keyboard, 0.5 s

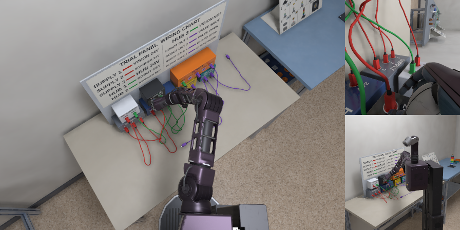R -104 1157 551, -46 69 56, -72 8 -69, 16, tips 13 19 104, 13 60 105, 6 37 57, -9 35 50, -19 34 45. Base. Camera 1322, -1 92 38, 100 1 0

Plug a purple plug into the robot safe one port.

> d27 r21 s88 thumb 0 1 0 index 0 -1 1 middle -1 0 3 ring 0 0 3 little 0 0 1
